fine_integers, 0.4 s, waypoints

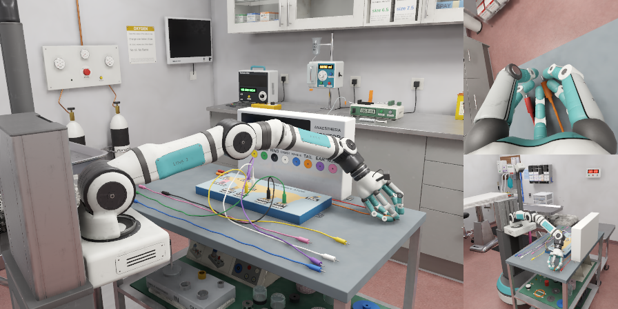R 859 -283 23, 26 -63 -73, -27 68 -68, 23, tips 0 -20 147, 19 -6 146, 12 15 146, -13 15 146, -19 -6 146. Base. Camera -259 -909 537, 59 77 -26, 79 -61 -2
85906,-28286,2334,-5262,27474,-10826,2350,0,-1994,14652,1883,-622,14646,1193,1533,14630,-1274,1528,14633,-1870,-613,14632,0,0,0

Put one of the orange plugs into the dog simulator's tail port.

80376,-27294,2286,-3686,28167,-11118,2333,0,-1975,14645,1857,-661,14652,821,1896,14691,-843,1654,14569,-1810,-612,14644,-13,-1,-1
